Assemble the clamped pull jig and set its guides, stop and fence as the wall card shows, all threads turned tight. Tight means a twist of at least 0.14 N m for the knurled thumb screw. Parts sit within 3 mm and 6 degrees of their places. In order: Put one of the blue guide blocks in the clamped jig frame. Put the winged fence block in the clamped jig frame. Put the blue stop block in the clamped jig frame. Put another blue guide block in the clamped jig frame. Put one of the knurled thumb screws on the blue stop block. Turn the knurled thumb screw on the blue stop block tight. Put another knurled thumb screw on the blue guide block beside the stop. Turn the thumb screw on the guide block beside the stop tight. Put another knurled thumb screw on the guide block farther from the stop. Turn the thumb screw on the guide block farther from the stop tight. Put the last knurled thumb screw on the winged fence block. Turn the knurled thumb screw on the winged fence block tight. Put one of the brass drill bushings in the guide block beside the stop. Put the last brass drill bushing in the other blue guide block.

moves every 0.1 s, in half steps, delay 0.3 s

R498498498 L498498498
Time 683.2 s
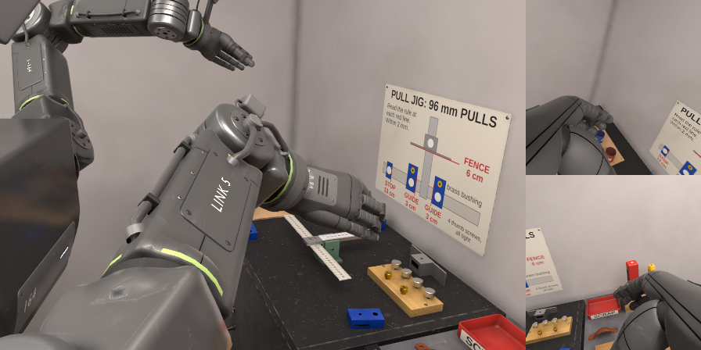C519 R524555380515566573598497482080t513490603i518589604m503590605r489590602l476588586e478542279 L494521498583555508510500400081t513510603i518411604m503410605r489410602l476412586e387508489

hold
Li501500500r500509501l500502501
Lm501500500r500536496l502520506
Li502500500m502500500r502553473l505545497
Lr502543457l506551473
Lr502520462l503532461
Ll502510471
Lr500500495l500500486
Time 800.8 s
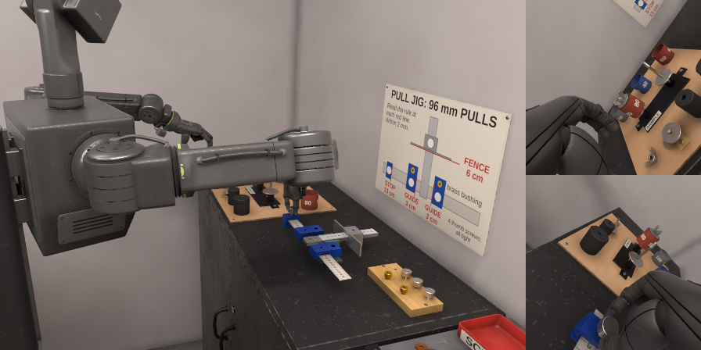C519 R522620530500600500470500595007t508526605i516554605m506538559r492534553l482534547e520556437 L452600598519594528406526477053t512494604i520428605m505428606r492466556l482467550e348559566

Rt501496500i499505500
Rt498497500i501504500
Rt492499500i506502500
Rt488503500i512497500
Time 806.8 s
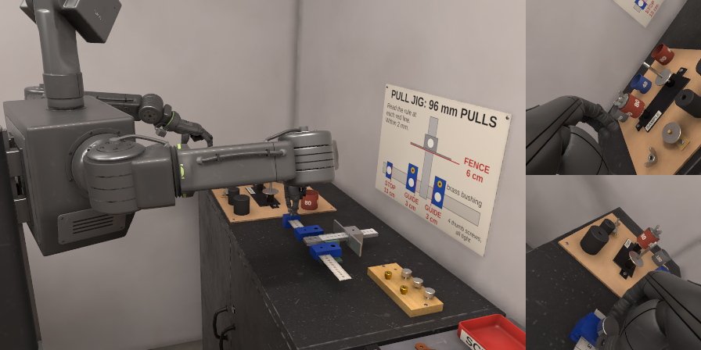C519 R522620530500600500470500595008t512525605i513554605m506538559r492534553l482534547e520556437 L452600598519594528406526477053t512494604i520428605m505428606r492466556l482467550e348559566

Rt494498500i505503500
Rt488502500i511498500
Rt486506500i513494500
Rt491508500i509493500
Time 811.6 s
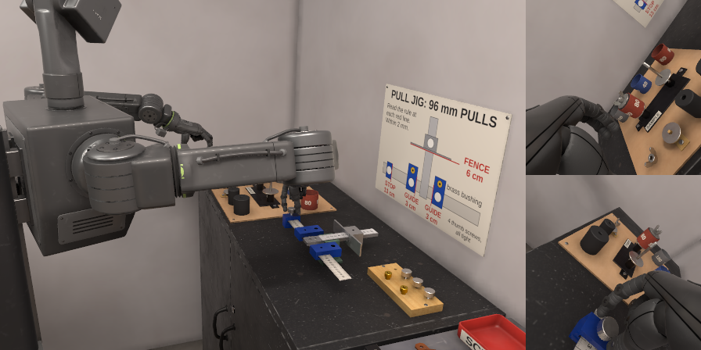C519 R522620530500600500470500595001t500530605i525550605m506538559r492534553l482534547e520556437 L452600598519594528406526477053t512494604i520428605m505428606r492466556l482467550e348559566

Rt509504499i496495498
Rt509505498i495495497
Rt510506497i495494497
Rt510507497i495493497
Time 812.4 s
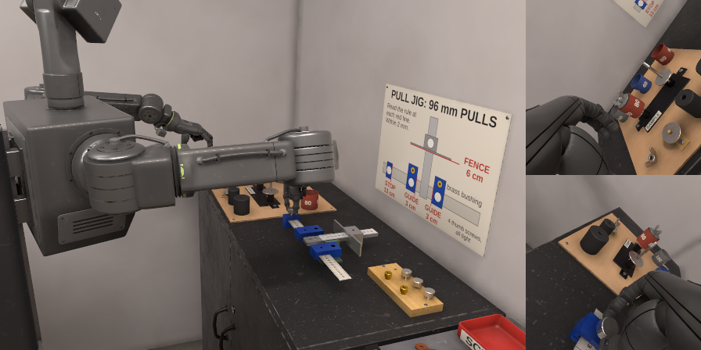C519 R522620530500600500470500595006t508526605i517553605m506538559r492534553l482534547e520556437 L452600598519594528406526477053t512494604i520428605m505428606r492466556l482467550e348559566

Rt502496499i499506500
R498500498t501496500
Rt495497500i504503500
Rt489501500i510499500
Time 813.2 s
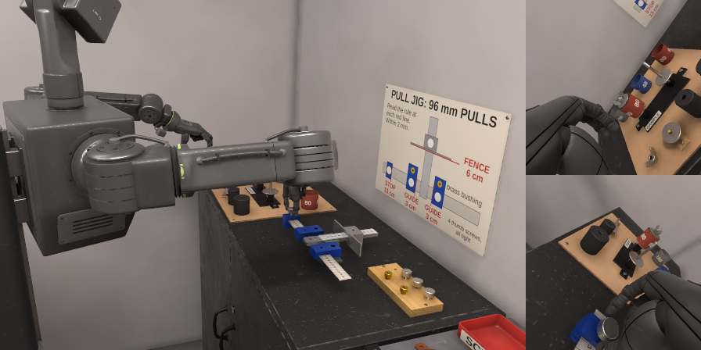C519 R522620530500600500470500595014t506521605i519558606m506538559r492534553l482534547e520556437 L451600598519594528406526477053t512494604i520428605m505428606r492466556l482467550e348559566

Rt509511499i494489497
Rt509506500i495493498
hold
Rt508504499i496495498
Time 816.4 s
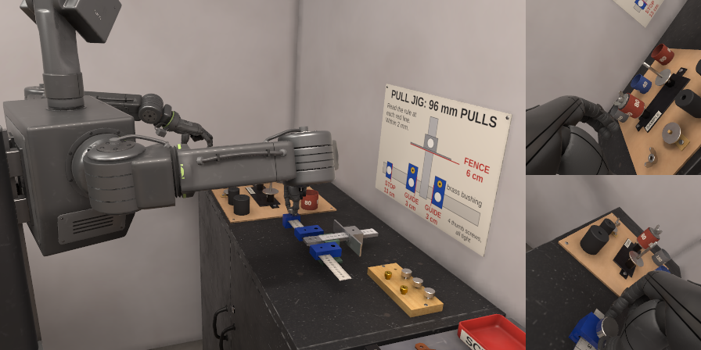C519 R522620530500600500470500595008t510525604i514553605m506538559r492534553l482534547e520556437 L452600598519594528406526477053t512494604i520428605m505428606r492466556l482467550e348559566

Rt500496500i499505500
Rt494498500i505503500
Rt488502500i511498500
Rt486506500i513495500
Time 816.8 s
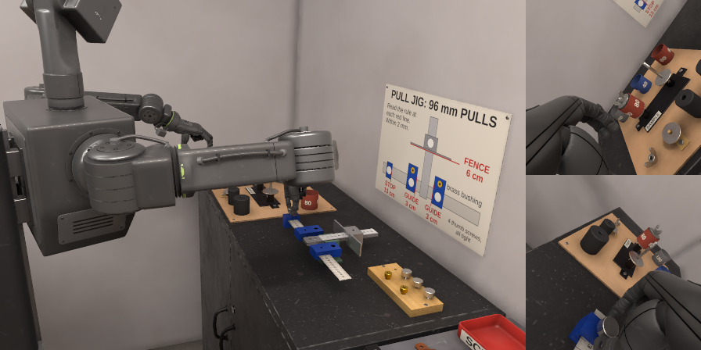C519 R522620530500600500470500595013t513522605i512557606m506538559r492534553l482534547e520556437 L452600598519594528406526477053t512494604i520428605m505428606r492466556l482467550e348559566

Rt491508500i509493500
Rt499509500i502492499
Rt506510499i496490498
Rt509511499i494489497
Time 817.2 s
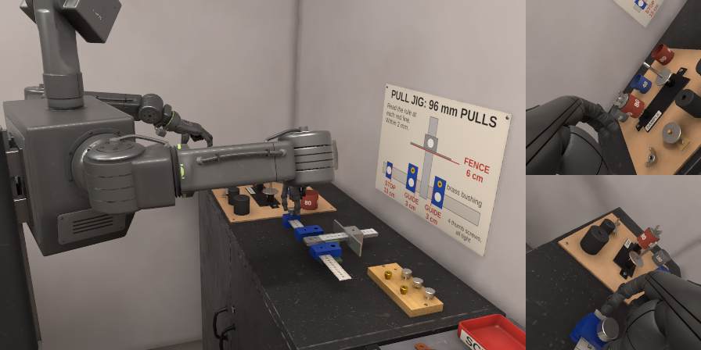C519 R522620530500600500470500595010t500524605i524556606m506538559r492534553l482534547e520556437 L452600598519594528406526477053t512494604i520428605m505428606r492466556l482467550e348559566

Rt509506499i495493498
hold
Rt509506499
Rt510506498i496494497
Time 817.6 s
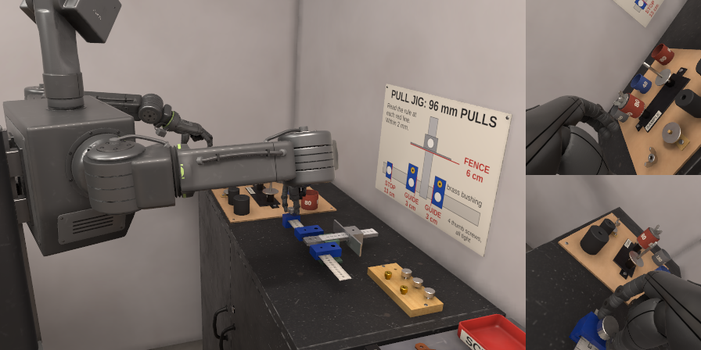C519 R522620530500600500470500595001t501530605i524550605m506538559r492534553l482534547e520556437 L452600598519594528406526477053t512494604i520428605m505428606r492466556l482467550e348559566

Rt511507498i495494497
Rt511508497i494493497
Rt511509497i495492497
Ri496491497
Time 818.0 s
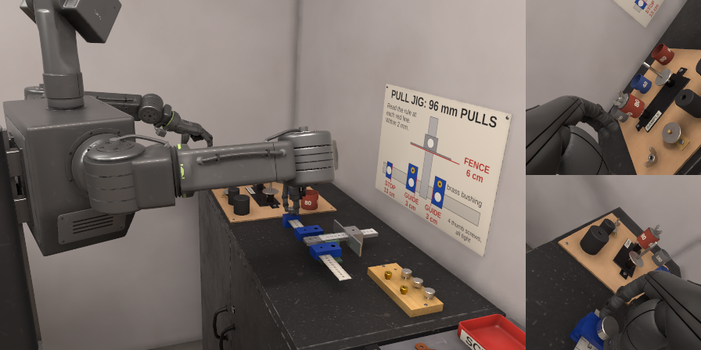C519 R522620530500600500470500595004t503528605i521551606m506538559r492534553l482534547e520556437 L452600598519594528406526477053t512494604i520428605m505428606r492466556l482467550e348559566

Rt508511497
Rt504499500i498502500
Rt503496500i499505500
Rt502496500i499505500
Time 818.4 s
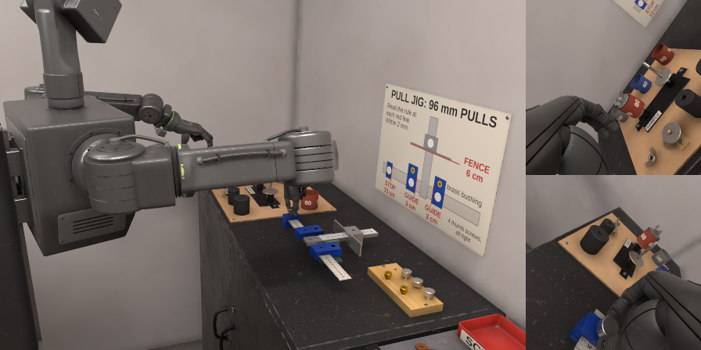C519 R522620530500600500470500595008t511525605i514554605m506538559r492534553l482534547e520556437 L452600598519594528406526477053t512494604i520428605m505428606r492466556l482467550e348559566

Rt497497500i503503500
Rt490500500i508500500
Rt486505500i513496500
Rt487507500i511494500
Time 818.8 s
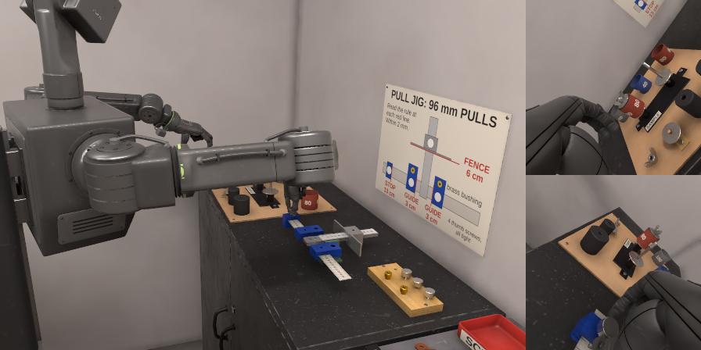C519 R522620530500600500470500595014t514521605i513558605m506538559r492534553l482534547e520556437 L451600598519594528406526477053t512494604i520428605m505428606r492466556l482467550e348559566

Rt495508499i505493499
Rt503510499i498491499
Rt508511499i494489498
Rt510507500i495492498
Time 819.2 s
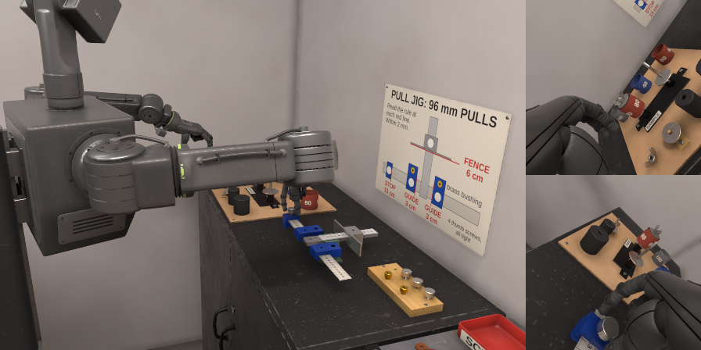C519 R522620530500600500470500595008t498525605i526554606m506538559r492534553l482534547e520556437 L452600598519594528406526477053t512494604i520428605m505428606r492466556l482467550e348559566

hold
Rt509506499i496494498
Rt509506498i495494497
Rt510506498i494494497
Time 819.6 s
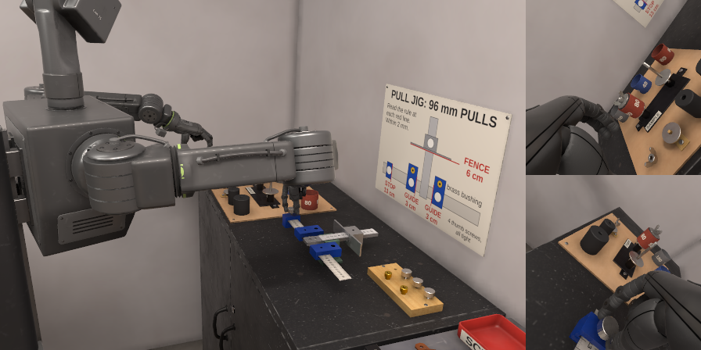C519 R522620530500600500470500595001t502530605i523549605m506538559r492534553l482534547e520556437 L452600598519594528406526477053t512494604i520428605m505428606r492466556l482467550e348559566

Rt510507498i494493497
Rt511508497i495492497
Rt510510497i496492497
Rt509511497
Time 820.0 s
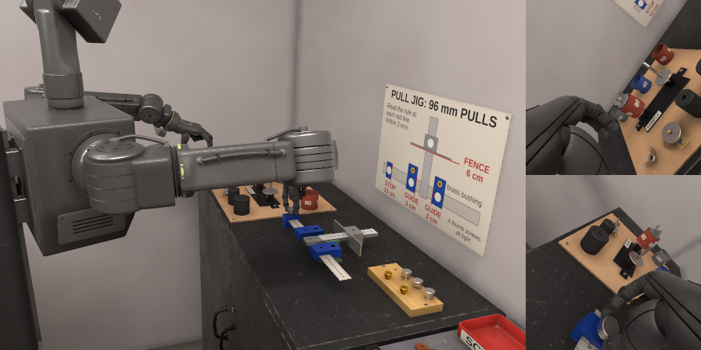C519 R522620530500600500470500595005t504527605i519552605m506538559r492534553l482534547e520556437 L452600598519594528406526477053t512494604i520428605m505428606r492466556l482467550e348559566

Rt505500500i498501500
Rt503497499i499504500
Rt502496499i499505500
Rt499497500i501504500
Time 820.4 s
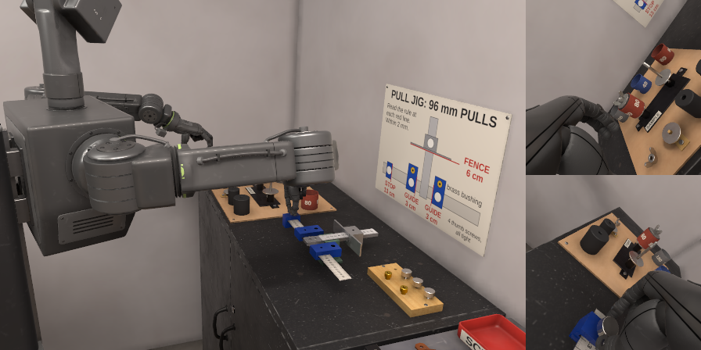C519 R522620530500600500470500595008t512525605i513554605m506538559r492534553l482534547e520556437 L452600598519594528406526477053t512494604i520428605m505428606r492466556l482467550e348559566

Rt492499500i506501500
Rt487503500i511497500
Rt486506500i512494500
Rt492507500i508493500
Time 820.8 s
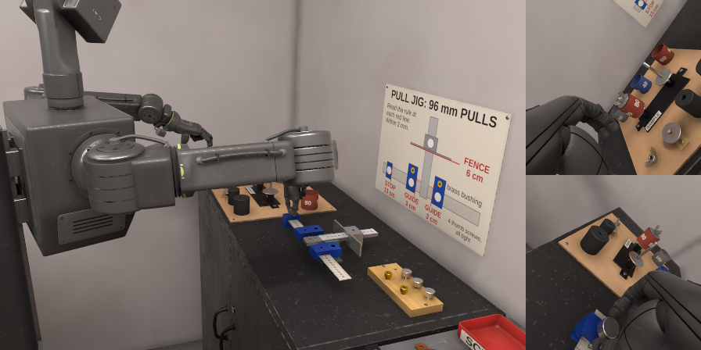C519 R522620530500600500470500595015t513521604i513559605m506538559r492534553l482534547e520556437 L451600598519594528406526477053t512494604i520428605m505428606r492466556l482467550e348559566

Rt500509500i501492499
Rt507511499i496490498
Rt509511499i494489497
Rt509506499i496493498
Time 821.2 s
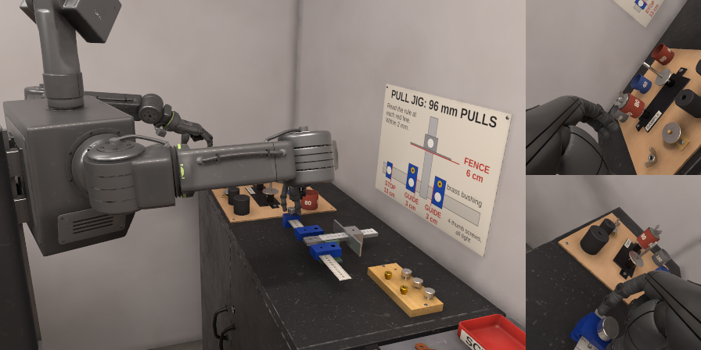C519 R522620530500600500470500595006t498526605i526553606m506538559r492534553l482534547e520556437 L452600598519594528406526477053t512494604i520428605m505428606r492466556l482467550e348559566

Rt509505499i496494498
Rt509505499i495494498
Rt510506498i495494497
Rt510507498i494494497
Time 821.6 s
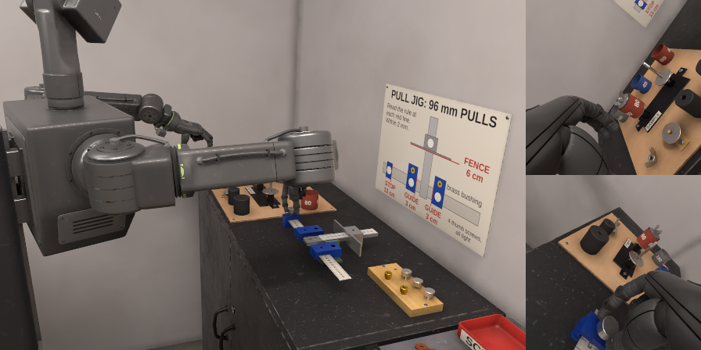C519 R522620530500600500470500595001t501530605i524549605m506538559r492534553l482534547e520556437 L452600598519594528406526477053t512494604i520428605m505428606r492466556l482467550e348559566

Rt511508497i494493497
Rt511509497
Rt510510497i497491497
hold
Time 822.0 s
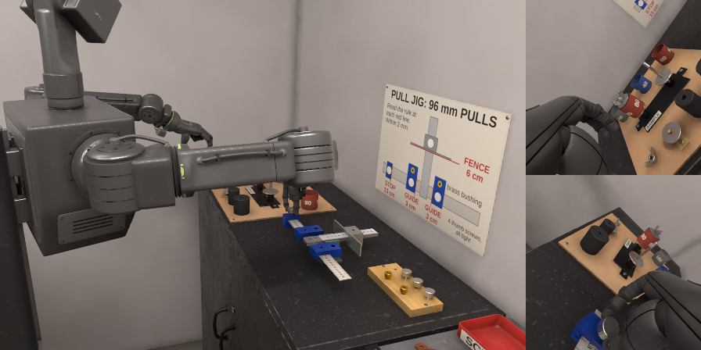C519 R522620530500600500470500595006t505526604i518552605m506538559r492534553l482534547e520556437 L452600598519594528406526477053t512494604i520428605m505428606r492466556l482467550e348559566

Rt504499500i498502500
Rt503496500i499505500
Rt501496500i499505500
R499500496t496498500i504503500
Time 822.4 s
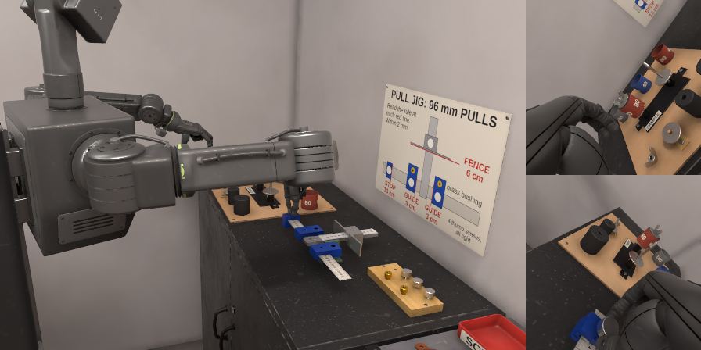C519 R522620530500600500470500595008t511525605i513554605m506538559r492534553l482534547e520556437 L452600598519594528406526477053t512494604i520428605m505428606r492466556l482467550e348559566

Rt489501500i510499500
Rt486505500i513495500
Rt489507500i510493500
Rt497508500i504493500
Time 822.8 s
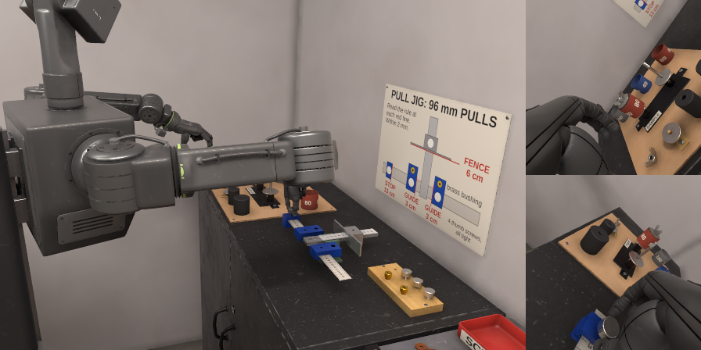C519 R522620530500600500470500595015t511521605i515559605m506538559r492534553l482534547e520556437 L451600598519594528406526477053t512494604i520428605m505428606r492466556l482467550e348559566

Rt504510499i497491498
Rt509511499i494489497
Rt509507499i495493498
hold
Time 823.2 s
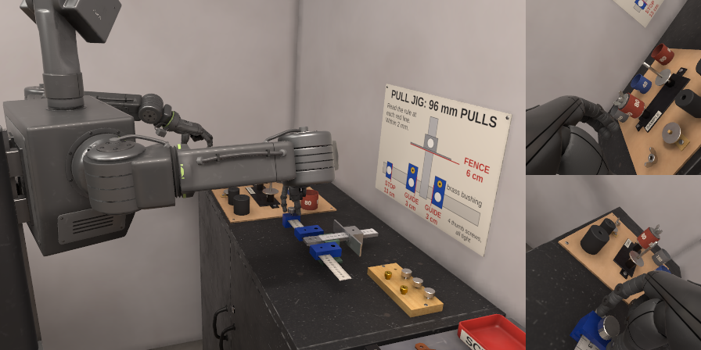C519 R522620530500600500470500595004t499528605i526551606m506538559r492534553l482534547e520556437 L452600598519594528406526477053t512494604i520428605m505428606r492466556l482467550e348559566

Rt509505499i496494498
Rt509506498i495494497
Rt510506498i494494497
Rt511507498i494493497
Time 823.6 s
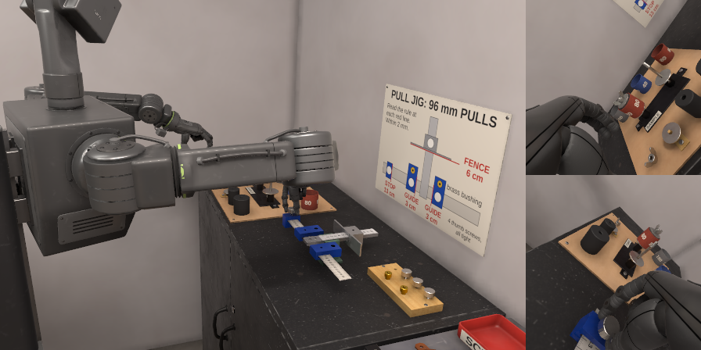C519 R522620530500600500470500595001t502530605i523550605m506538559r492534553l482534547e520556437 L452600598519594528406526477053t512494604i520428605m505428606r492466556l482467550e348559566

Rt512508498
Ri496492497
R501498496500500500500t511510497
Rt507509498i499492498
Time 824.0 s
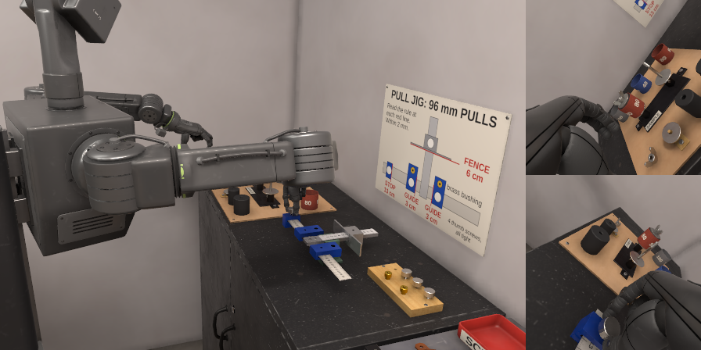C519 R522620530500600500470500595006t505527604i517553605m506538559r492534553l482534547e520556437 L451600598519594528406526477053t512494604i520428605m505428606r492466556l482467550e348559566

R499498496t506503499i500497499
Rt505497500i499504500
Rt505495500i499505500
hold
